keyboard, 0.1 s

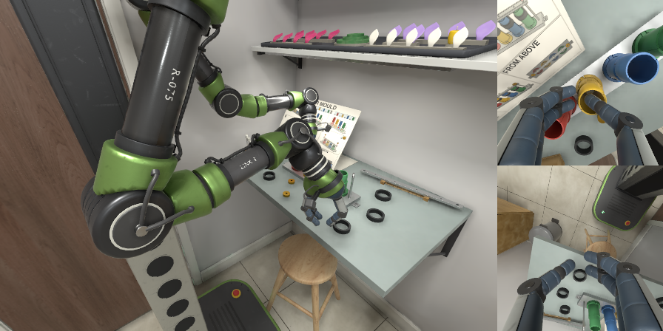R 158 447 451, 10 99 3, -86 7 51, 13, tips 0 -16 146, 12 14 147, -12 14 147. L 234 514 905, 15 99 4, -17 7 -98, 13, tips 0 15 145, 12 -15 147, -12 -14 146. Base. Camera 1484, -4 52 85, 100 8 0

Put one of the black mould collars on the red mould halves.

R> x1 L> a11 r9 w1 i1 q6 z26 thumb 0 8 0 index 0 -9 0 middle 0 -9 0
